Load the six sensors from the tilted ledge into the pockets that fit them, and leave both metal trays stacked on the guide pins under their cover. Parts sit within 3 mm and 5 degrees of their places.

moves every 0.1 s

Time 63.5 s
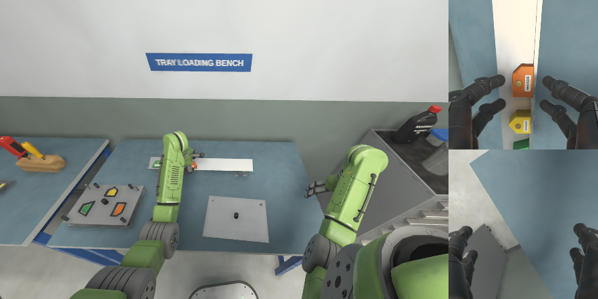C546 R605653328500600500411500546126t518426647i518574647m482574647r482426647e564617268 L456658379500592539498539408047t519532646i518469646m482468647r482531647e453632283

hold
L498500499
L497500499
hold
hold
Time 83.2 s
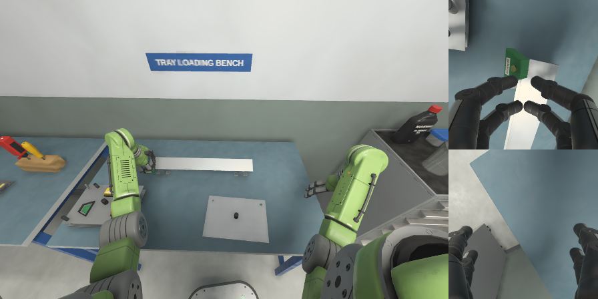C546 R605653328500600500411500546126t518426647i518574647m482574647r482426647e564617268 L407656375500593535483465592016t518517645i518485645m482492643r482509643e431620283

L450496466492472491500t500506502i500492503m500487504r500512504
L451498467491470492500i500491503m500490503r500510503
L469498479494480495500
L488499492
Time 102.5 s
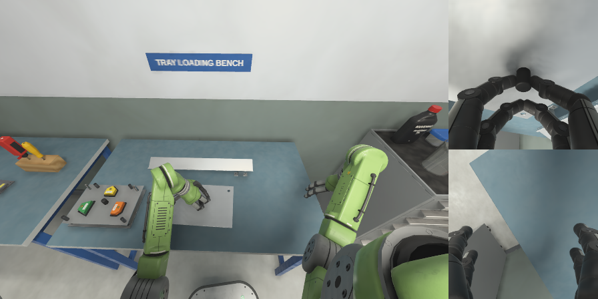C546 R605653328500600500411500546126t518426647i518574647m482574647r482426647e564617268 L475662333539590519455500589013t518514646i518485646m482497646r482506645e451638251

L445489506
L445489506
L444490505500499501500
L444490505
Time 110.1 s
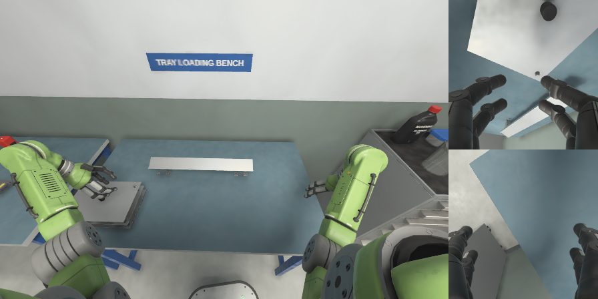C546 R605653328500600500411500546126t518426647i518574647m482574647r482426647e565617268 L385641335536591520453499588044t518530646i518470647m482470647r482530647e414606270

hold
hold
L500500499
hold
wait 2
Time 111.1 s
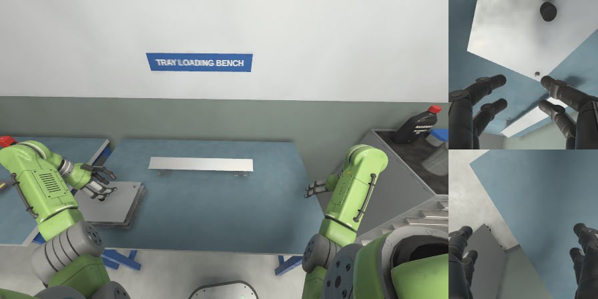C546 R605653328500600500411500546126t518426647i518574647m482574647r482426647e565617268 L384642335536591520453499588044t518530646i518470647m482470647r482530647e414607270

hold
hold
hold
hold
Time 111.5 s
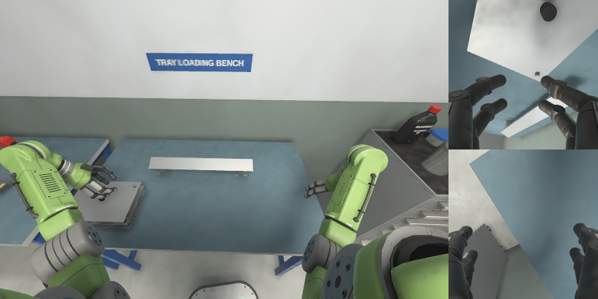C546 R605653328500600500411500546126t518426647i518574647m482574647r482426647e565617268 L384642335536591520453499588044t518530646i518470647m482470647r482530647e414607270

done
